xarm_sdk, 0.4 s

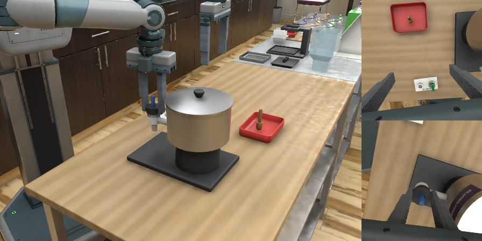R 607 144 146, 0 0 -100, 89 46 0, 41. L 586 400 247, 0 0 -100, 39 -92 0, 128. Base. Camera 1357 -352 568, -69 55 -46, 63 78 -1
right.set_servo_cartesian([607.3, 144.1, 145.6, 179.9, 0.1, 117.2])
right.set_gripper_position(271)
left.set_servo_cartesian([585.6, 400.5, 246.7, 179.9, 0.0, 22.8])
left.set_gripper_position(850)
base.move(0.0, 0.0, 0.0)

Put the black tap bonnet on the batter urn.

right.set_servo_cartesian([606.9, 143.6, 143.5, 180.0, 0.1, 92.9])
right.set_gripper_position(205)
left.set_servo_cartesian([585.7, 400.3, 246.6, 179.9, 0.0, 22.8])
base.move(0.1, 0.0, 0.0)
